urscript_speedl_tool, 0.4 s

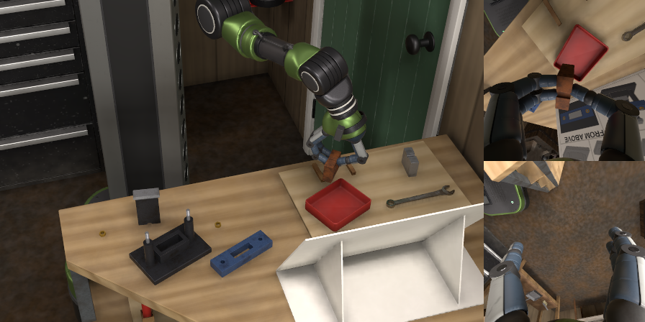R -560 1101 1056, 0 100 0, -8 0 -100, 126, tips 0 -75 146, 12 74 147, -12 74 147. L 197 1127 1231, -13 99 5, 91 14 -40, 14, tips 0 16 128, 12 -15 130, -12 -15 130. Base. Camera 1285, 0 67 74, 100 0 0

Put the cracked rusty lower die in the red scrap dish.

speedl(in_tool([0.000, 0.000, 0.000, 0.00, 0.00, 0.00]), a=5) # right
rq_move(0) # right
set_thumb([0.000, 0.000, 0.000]) # right
set_index([0.000, 0.000, 0.000]) # right
set_middle([0.000, 0.000, 0.000]) # right
speedl(in_tool([0.028, 0.050, 0.150, 0.01, -0.01, -0.04]), a=5) # left
rq_move(255) # left
set_thumb([0.000, 0.000, 0.000]) # left
set_index([0.000, 0.000, 0.000]) # left
set_middle([0.000, 0.000, 0.000]) # left
set_base([0.000, 0.000, 0.000])
